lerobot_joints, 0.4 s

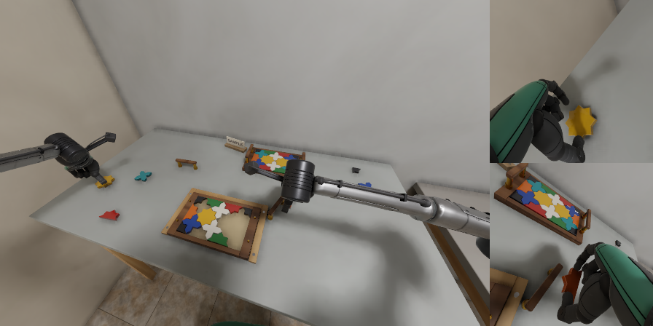R joints 76 39 -82 122 35 -101 98, 461 -86 57, 1 0 -100, 93 -37 1, 25, tips 17 20 107, 16 74 107, 7 45 62, -10 43 56, -22 42 51. L joints 112 77 -124 81 57 -57 79, 519 600 27, 0 0 -100, -51 -86 0, 37, tips 15 -11 113, 15 -83 114, 6 -43 74, -10 -40 66, -22 -39 60. Torso joints 229. Base. Head 6 33. Camera 151 9 467, 75 9 -66, 10 -99 -1
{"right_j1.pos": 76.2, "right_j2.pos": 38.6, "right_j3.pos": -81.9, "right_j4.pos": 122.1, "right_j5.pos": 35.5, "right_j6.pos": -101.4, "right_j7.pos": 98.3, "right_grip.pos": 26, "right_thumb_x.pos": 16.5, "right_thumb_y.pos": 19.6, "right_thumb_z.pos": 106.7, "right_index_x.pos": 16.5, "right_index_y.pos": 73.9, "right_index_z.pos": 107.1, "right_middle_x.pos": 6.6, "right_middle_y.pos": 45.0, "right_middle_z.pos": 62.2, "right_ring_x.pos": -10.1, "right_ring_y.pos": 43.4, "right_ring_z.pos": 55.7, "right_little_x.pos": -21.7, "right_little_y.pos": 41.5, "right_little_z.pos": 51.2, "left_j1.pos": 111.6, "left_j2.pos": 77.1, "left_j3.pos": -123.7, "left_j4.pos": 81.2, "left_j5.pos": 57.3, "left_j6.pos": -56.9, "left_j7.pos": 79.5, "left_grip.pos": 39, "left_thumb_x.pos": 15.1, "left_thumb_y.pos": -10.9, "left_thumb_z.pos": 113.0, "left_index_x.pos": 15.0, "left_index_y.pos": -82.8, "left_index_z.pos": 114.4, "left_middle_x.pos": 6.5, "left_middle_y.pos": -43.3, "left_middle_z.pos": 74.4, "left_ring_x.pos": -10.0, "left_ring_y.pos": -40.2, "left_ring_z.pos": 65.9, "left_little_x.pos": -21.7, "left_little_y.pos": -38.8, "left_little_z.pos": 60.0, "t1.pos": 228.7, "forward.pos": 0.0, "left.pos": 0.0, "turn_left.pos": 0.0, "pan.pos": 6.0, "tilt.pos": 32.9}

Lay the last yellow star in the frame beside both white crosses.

{"right_j1.pos": 75.0, "right_j2.pos": 21.9, "right_j3.pos": -86.8, "right_j4.pos": 120.7, "right_j5.pos": 32.5, "right_j6.pos": -106.8, "right_j7.pos": 102.8, "right_grip.pos": 10, "right_thumb_x.pos": 17.3, "right_thumb_y.pos": 29.3, "right_thumb_z.pos": 104.4, "right_index_x.pos": 17.8, "right_index_y.pos": 64.7, "right_index_z.pos": 104.1, "right_middle_x.pos": 6.6, "right_middle_y.pos": 45.0, "right_middle_z.pos": 62.2, "right_ring_x.pos": -10.3, "right_ring_y.pos": 43.7, "right_ring_z.pos": 55.4, "right_little_x.pos": -21.3, "right_little_y.pos": 41.5, "right_little_z.pos": 51.3, "left_j1.pos": 111.7, "left_j2.pos": 77.2, "left_j3.pos": -123.7, "left_j4.pos": 81.3, "left_j5.pos": 57.3, "left_j6.pos": -57.1, "left_j7.pos": 79.3, "left_grip.pos": 38, "left_thumb_x.pos": 15.0, "left_thumb_y.pos": -10.8, "left_thumb_z.pos": 113.0, "left_index_x.pos": 15.1, "left_index_y.pos": -82.8, "left_index_z.pos": 114.5, "left_middle_x.pos": 6.5, "left_middle_y.pos": -43.3, "left_middle_z.pos": 74.5, "left_ring_x.pos": -10.0, "left_ring_y.pos": -40.3, "left_ring_z.pos": 65.5, "left_little_x.pos": -21.5, "left_little_y.pos": -38.8, "left_little_z.pos": 60.1, "t1.pos": 227.6, "forward.pos": 0.0, "left.pos": 0.2, "turn_left.pos": 0.0, "pan.pos": 5.9, "tilt.pos": 32.9}
